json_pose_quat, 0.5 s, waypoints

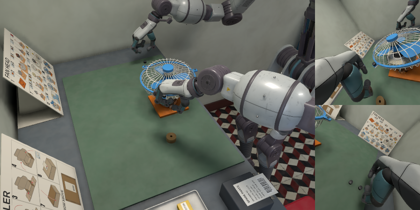R 528 -483 77, 0 1 -100, 100 -1 0, 16, tips 24 33 133, 26 84 135, 8 54 93. L 632 43 159, 14 -16 -98, -65 73 -21, 11, tips 24 -36 134, 26 -80 136, 9 -54 92. Base. Camera 943 701 844, -28 -68 -68, -92 40 -2
{"right": {"position": [0.528, -0.483, 0.077], "rotation": [0.005, -0.711, -0.703, -0.001], "gripper": 0.016, "thumb": [0.024, 0.033, 0.133], "index": [0.026, 0.084, 0.135], "middle": [0.008, 0.054, 0.093]}, "left": {"position": [0.632, 0.043, 0.159], "rotation": [0.037, -0.357, 0.928, -0.099], "gripper": 0.011, "thumb": [0.024, -0.036, 0.134], "index": [0.026, -0.080, 0.136], "middle": [0.009, -0.054, 0.092]}, "base": [0.000, 0.000, 0.000]}

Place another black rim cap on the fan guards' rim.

{"right": {"position": [0.527, -0.483, 0.009], "gripper": 0.015, "middle": [0.009, 0.055, 0.093]}, "left": {"gripper": 0.010, "index": [0.026, -0.080, 0.135]}}
